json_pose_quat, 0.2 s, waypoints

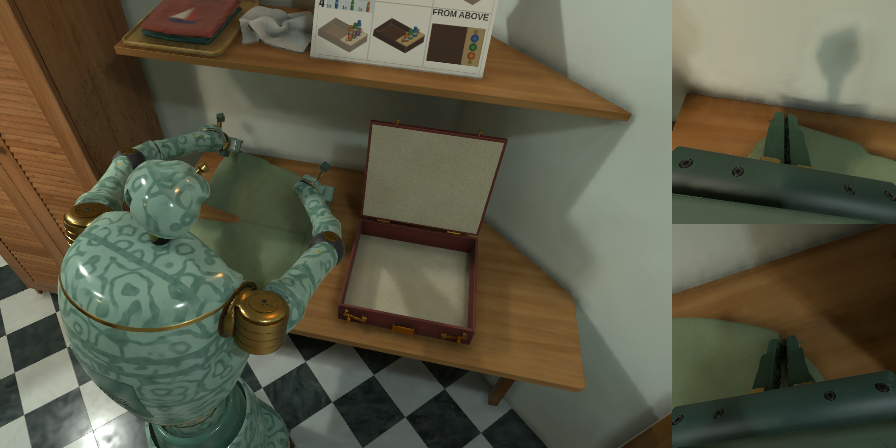R 740 7 42, 69 17 -70, 23 -97 -1, 9. L 761 397 61, 68 17 -71, 23 -97 -1, 3. Base. Camera -253 -600 1184, 58 32 -75, 50 -87 1
{"right": {"position": [0.740, 0.007, 0.042], "rotation": [0.048, -0.916, -0.106, -0.383], "gripper": 0.009}, "left": {"position": [0.761, 0.397, 0.061], "rotation": [0.047, -0.920, -0.106, -0.375], "gripper": 0.003}, "base": [0.000, 0.000, 0.000]}

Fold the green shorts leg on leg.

{"right": {"position": [0.736, 0.006, 0.054], "gripper": 0.005}, "left": {"position": [0.751, 0.395, 0.083], "rotation": [0.047, -0.920, -0.105, -0.374], "gripper": 0.000}, "base": [0.000, 0.000, -0.001]}
